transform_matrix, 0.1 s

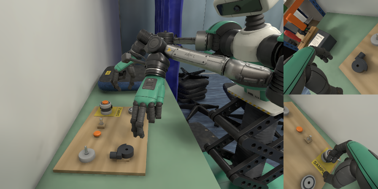R 624 -90 139, -1 0 -100, 100 1 -1, 29, tips 16 26 123, 23 70 125, 6 71 124, -10 40 65, -21 39 58. L 607 203 131, -1 0 -100, -55 -84 1, 76, tips 15 -1 124, 24 -92 126, 6 -92 125, -10 -40 66, -22 -39 60. Camera 707 638 412, -20 -90 -39, -98 22 -2
right matrix: -0.010 1.000 -0.008 0.624 1.000 0.010 0.000 -0.090 0.000 -0.008 -1.000 0.139; gripper: 0.029; thumb: 0.016 0.026 0.123; index: 0.023 0.070 0.125; middle: 0.006 0.071 0.124; ring: -0.010 0.040 0.065; little: -0.021 0.039 0.058
left matrix: 0.838 -0.545 -0.009 0.607 -0.545 -0.838 -0.002 0.203 -0.006 0.007 -1.000 0.131; gripper: 0.076; thumb: 0.015 -0.001 0.124; index: 0.024 -0.092 0.126; middle: 0.006 -0.092 0.125; ring: -0.010 -0.040 0.066; little: -0.022 -0.039 0.060

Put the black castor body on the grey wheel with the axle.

right matrix: -0.009 1.000 -0.001 0.627 1.000 0.009 0.002 -0.089 0.002 -0.001 -1.000 0.138; gripper: 0.040; thumb: 0.015 0.019 0.124; index: 0.023 0.075 0.126; middle: 0.006 0.074 0.125; ring: -0.010 0.040 0.066; little: -0.021 0.039 0.059
left matrix: 0.931 -0.364 0.005 0.646 -0.364 -0.931 -0.006 0.189 0.006 0.004 -1.000 0.102; thumb: 0.015 -0.001 0.125; index: 0.024 -0.093 0.126; middle: 0.006 -0.093 0.125; ring: -0.010 -0.040 0.067
